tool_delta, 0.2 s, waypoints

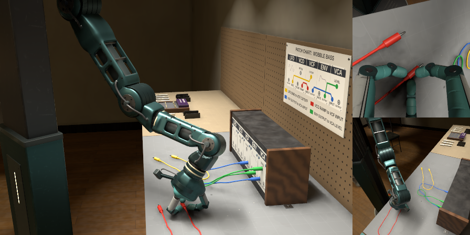R 9 572 1037, -12 88 47, 72 -24 65, 19, tips 0 -18 136, 15 9 136, -16 9 136. Base. Camera 576, -1 27 96, 100 2 0

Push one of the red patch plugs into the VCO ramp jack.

R498498503500500500489t500505497i493496495m507496495 B500500500
